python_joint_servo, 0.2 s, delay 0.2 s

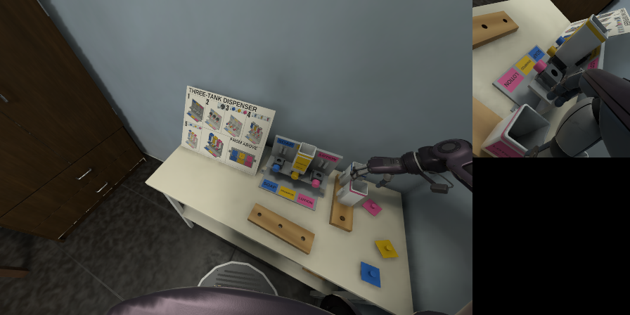R joints 62 70 -74 67 123 -71 -87, 460 -396 169, 0 0 -100, 32 95 0, 64, tips 12 1 105, 20 77 105, 5 77 105, -8 34 56, -18 33 50. Torso joints 735. Base. Head 7 52. Camera 125 5 669, 61 7 -79, 12 -99 0
arm.servo_j([1.083, 1.220, -1.291, 1.162, 2.155, -1.237, -1.513])
arm.gripper.move(0.064)
arm.move_thumb(0.012, 0.001, 0.105)
arm.move_index(0.020, 0.077, 0.105)
arm.move_middle(0.005, 0.077, 0.105)
arm.move_ring(-0.008, 0.034, 0.056)
arm.move_little(-0.018, 0.033, 0.050)
torso.move(0.735)
base.move(0.000, 0.000, 0.000)
head.move(0.117, 0.910)

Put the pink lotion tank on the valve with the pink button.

arm.servo_j([1.065, 1.208, -1.291, 1.148, 2.158, -1.222, -1.524])
arm.move_index(0.020, 0.078, 0.105)
arm.move_middle(0.005, 0.078, 0.105)
arm.move_ring(-0.008, 0.034, 0.055)
